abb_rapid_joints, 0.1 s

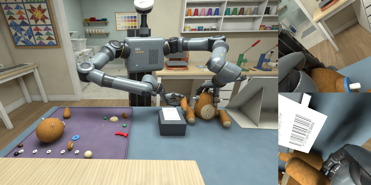R joints 55 52 -74 110 -93 24 0, 449 110 100, 41 91 0, -29 13 -95, 32, tips 18 21 123, 26 70 125, 6 69 125, -14 43 56. L joints 81 59 -82 89 120 -109 -134, 508 246 111, -2 4 -100, 100 -3 -2, 95, tips 11 11 122, 28 -99 125, 6 -103 125, -17 -98 121. Torso joints 626. Base. Camera 1068 -289 469, -88 21 -42, 24 97 -2
T_ROB_R: MoveAbsJ [54.9,52.3,-74.3,110.2,-93.5,24.1,-0.1], vmax, fine, tool0;
T_ROB_R: g_MoveTo 31.8;
T_ROB_R: Set_thumb [17.8,21.5,123.2];
T_ROB_R: Set_index [25.7,70.4,124.6];
T_ROB_R: Set_middle [5.6,69.1,124.6];
T_ROB_R: Set_ring [-13.6,42.8,56.2];
T_ROB_L: MoveAbsJ [81.3,59.4,-82.3,88.8,120.5,-108.6,-134.2], vmax, fine, tool0;
T_ROB_L: g_MoveTo 95.0;
T_ROB_L: Set_thumb [10.6,10.6,121.9];
T_ROB_L: Set_index [28.3,-98.7,125.3];
T_ROB_L: Set_middle [5.6,-103.2,124.7];
T_ROB_L: Set_ring [-17.1,-97.8,121.5];
Set_torso [625.8];
Set_base [0.0,0.0,0.0];

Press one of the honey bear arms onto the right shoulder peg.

T_ROB_R: MoveAbsJ [54.9,52.2,-74.2,110.0,-93.1,24.2,-0.3], vmax, fine, tool0;
T_ROB_R: g_MoveTo 16.9;
T_ROB_R: Set_thumb [23.9,67.4,101.3];
T_ROB_R: Set_index [23.6,45.2,115.6];
T_ROB_R: Set_middle [5.6,45.7,114.2];
T_ROB_R: Set_ring [-13.4,42.7,56.4];
T_ROB_L: MoveAbsJ [80.7,59.2,-82.7,89.0,119.8,-107.5,-134.3], vmax, fine, tool0;
T_ROB_L: g_MoveTo 80.0;
T_ROB_L: Set_thumb [17.6,-48.4,120.9];
T_ROB_L: Set_index [26.3,-68.7,126.3];
T_ROB_L: Set_middle [5.6,-85.2,124.8];
T_ROB_L: Set_ring [-17.1,-91.8,122.5];
Set_torso [624.9];
